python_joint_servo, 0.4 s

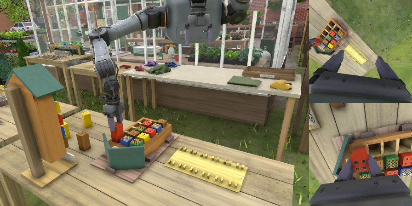R joints 57 63 -79 82 -69 -11 50, 448 -462 165, 0 0 -100, -81 58 0, 43. L joints 143 4 -109 117 -50 40 -152, 318 -40 527, 0 0 -100, 0 100 0, 94. Torso joints 735. Base. Camera 1383 -300 657, -93 3 -38, 5 100 -5
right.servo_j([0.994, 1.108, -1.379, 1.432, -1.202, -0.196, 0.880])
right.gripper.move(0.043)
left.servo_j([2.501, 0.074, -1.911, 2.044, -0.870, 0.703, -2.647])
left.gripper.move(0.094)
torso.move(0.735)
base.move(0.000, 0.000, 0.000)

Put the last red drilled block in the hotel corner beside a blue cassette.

right.servo_j([0.963, 1.080, -1.389, 1.384, -1.156, -0.200, 0.853])
right.gripper.move(0.033)
